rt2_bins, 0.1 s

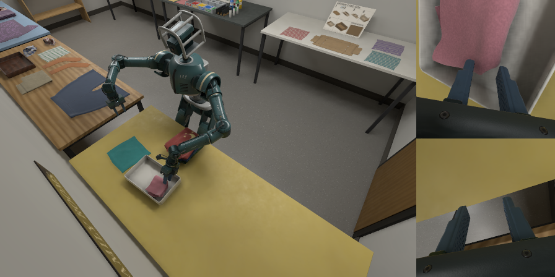R 472 -251 152, 0 1 -100, 99 -11 0, 45. L 604 349 57, 47 1 -88, -88 -8 -47, 30. Base. Camera 841 890 1125, -47 -41 -78, -64 76 -2

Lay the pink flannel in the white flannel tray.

0 128 128 128 128 128 128 152 126 128 135 130 135 128 185 128 128 128
